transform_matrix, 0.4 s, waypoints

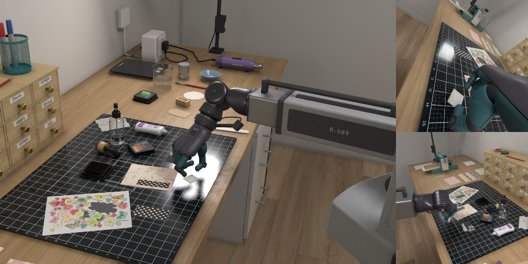R 455 402 18, -2 4 -100, -31 95 4, 17, tips 17 23 104, 17 73 105, 6 36 87, -9 31 79, -18 33 71. Camera -514 908 722, 78 -42 -46, -46 -89 4
matrix: -0.949 -0.314 -0.018 0.455 -0.315 0.948 0.041 0.402 0.004 0.045 -0.999 0.018; gripper: 0.017; thumb: 0.017 0.023 0.104; index: 0.017 0.073 0.105; middle: 0.006 0.036 0.087; ring: -0.009 0.031 0.079; little: -0.018 0.033 0.071

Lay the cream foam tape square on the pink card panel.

matrix: -0.948 -0.318 -0.017 0.454 -0.318 0.947 0.041 0.401 0.003 0.045 -0.999 0.002; thumb: 0.016 0.023 0.104; index: 0.017 0.074 0.105; ring: -0.009 0.032 0.077
